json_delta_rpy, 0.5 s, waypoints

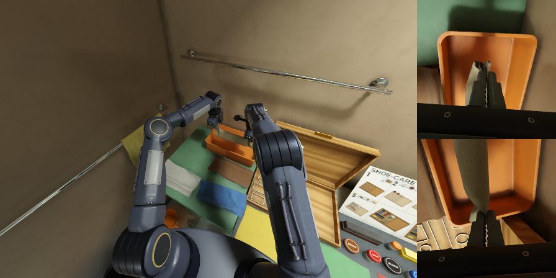R 643 -70 181, 23 -14 -96, 93 -25 26, 3. L 700 143 179, 25 -7 -97, 93 -25 26, 2. Base. Head 15 45. Camera 53 22 737, 68 18 -71, 26 -97 0

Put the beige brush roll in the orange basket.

{"right": {"position": {"x": 31.1, "y": -8.9, "z": -88.3}, "rotation": {"roll": -1.2, "pitch": -5.0, "yaw": -0.1}, "grip": 0.00}, "left": {"position": {"x": 30.7, "y": -8.6, "z": -87.8}, "rotation": {"roll": -1.1, "pitch": -4.7, "yaw": 0.0}, "grip": 0.00}, "base": {"forward": -0.2, "left": 0.0, "turn_left": 0.0}, "head": {"pan": 0.2, "tilt": 0.0}}
